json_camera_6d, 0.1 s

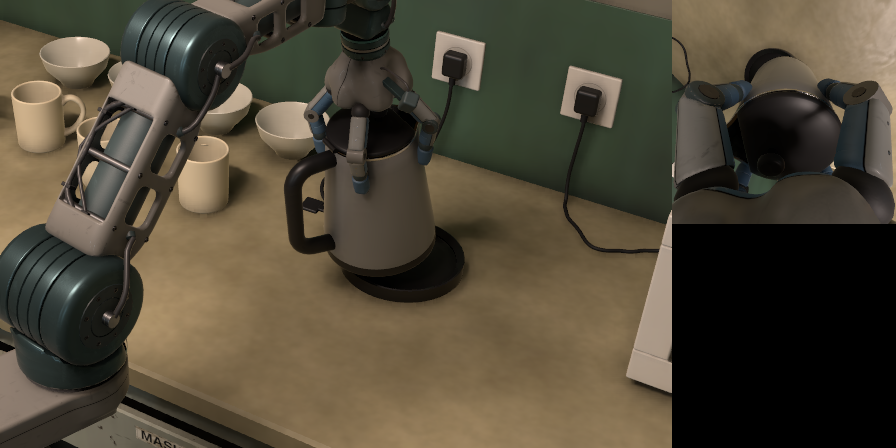R 50 -100 1479, 8 73 68, -96 -12 25, 115, tips 0 -65 157, 68 0 158, 0 69 158, -67 0 158. Camera 981, 5 -82 -57
{"arm": {"position": [0.050, -0.100, 1.479], "rotation": [-0.259, 0.673, -0.693, -0.962, -0.117, 0.246], "gripper": 0.115, "thumb": [0.000, -0.065, 0.157], "index": [0.068, 0.000, 0.158], "middle": [0.000, 0.069, 0.158], "ring": [-0.067, 0.000, 0.158]}}

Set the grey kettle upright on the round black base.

{"arm": {"position": [0.072, -0.104, 1.485], "rotation": [-0.222, 0.692, -0.687, -0.971, -0.093, 0.220], "gripper": 0.100, "thumb": [0.000, -0.027, 0.149], "index": [0.011, 0.000, 0.142], "middle": [0.000, 0.011, 0.143], "ring": [-0.010, 0.000, 0.142]}}
